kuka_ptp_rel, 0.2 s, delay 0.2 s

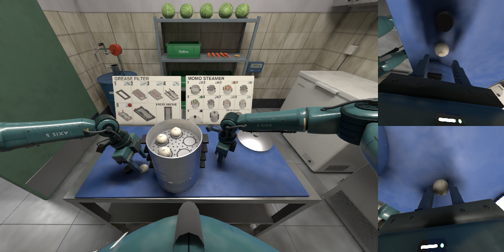R joints 91 32 -115 92 -90 66 -2, 477 -153 30, 0 0 -100, 88 -47 0, 36. L joints 92 57 -110 109 -82 59 132, 421 198 70, -2 -31 -95, 100 -9 1, 56. Torso joints 388. Base. Head 0 40. Camera 114 0 526, 77 0 -64, 0 -100 0

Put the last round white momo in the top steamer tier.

R: PTP_REL {A1 2.17, A2 0.63, A3 0.57, A4 1.40, A5 1.39, A6 1.67, A7 0.13}
R: GRIP(33.8)
L: PTP_REL {A1 -0.01, A2 0.05, A3 -0.02, A4 0.07, A5 -0.06, A6 -0.04, A7 0.02}
